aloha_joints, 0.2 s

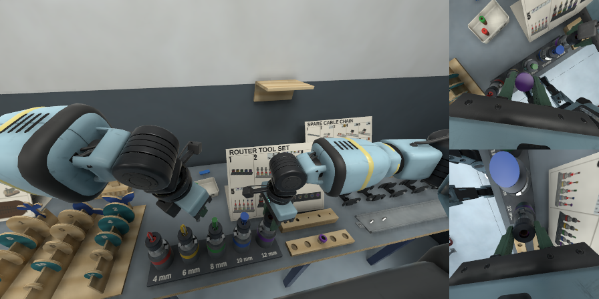R joints 106 51 -108 129 86 -77 165, 332 -204 148, 0 1 -100, 100 5 0, 41. L joints 115 25 -92 126 89 -76 57, 331 14 275, 23 -21 -95, -72 -70 -2, 33. Torso joints 513. Base. Head -10 36. Camera 104 -16 605, 80 -15 -58, -18 -98 0
[1.999, 0.434, -1.608, 2.202, 1.548, -1.324, 0.997, 0.30, 1.843, 0.887, -1.881, 2.251, 1.493, -1.348, 2.886, 0.37, 0.513, 0.000, 0.000, 0.000, -0.179, 0.620]

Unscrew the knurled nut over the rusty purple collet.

[1.999, 0.435, -1.608, 2.202, 1.549, -1.325, 0.997, 0.00, 1.842, 0.883, -1.880, 2.250, 1.494, -1.353, 2.771, 0.28, 0.513, 0.000, 0.000, 0.000, -0.179, 0.620]
